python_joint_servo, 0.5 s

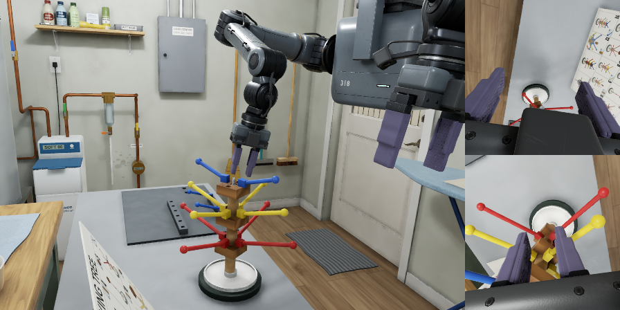R joints 103 15 -114 104 -72 -3 111, 472 -73 280, 18 -9 -98, -90 39 -20, 32. L joints 135 55 -137 94 -72 24 -155, 521 413 434, 12 -9 -99, 98 -15 13, 94. Torso joints 780. Base. Camera 996 672 550, -54 -81 -24, -84 54 4
right.servo_j([1.800, 0.258, -1.992, 1.808, -1.256, -0.050, 1.932])
right.gripper.move(0.032)
left.servo_j([2.363, 0.963, -2.387, 1.636, -1.254, 0.422, -2.703])
left.gripper.move(0.094)
torso.move(0.780)
base.move(0.000, 0.000, 0.000)

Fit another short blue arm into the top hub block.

right.servo_j([1.737, 0.432, -2.113, 1.881, -1.245, -0.107, 2.345])
left.servo_j([2.364, 0.962, -2.387, 1.635, -1.255, 0.422, -2.704])
